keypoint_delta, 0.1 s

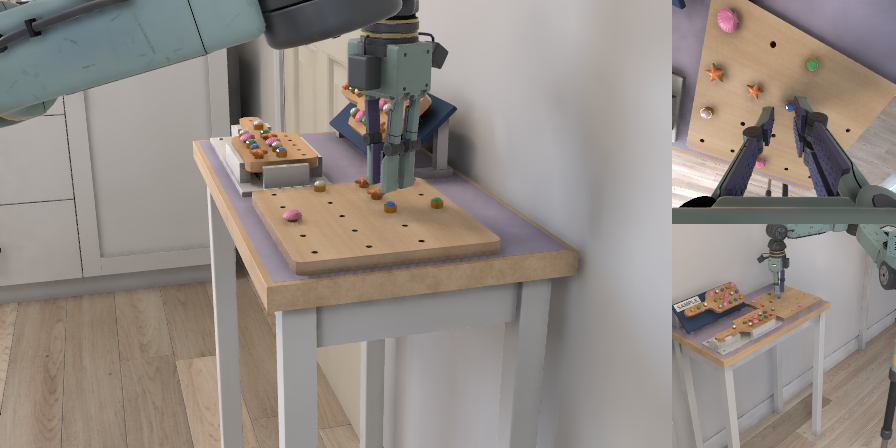R 57 270 934, 0 100 0, 65 0 -76, 23. Camera 317, 0 34 94, 100 0 0

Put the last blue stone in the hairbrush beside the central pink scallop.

R504509494504500502502500500
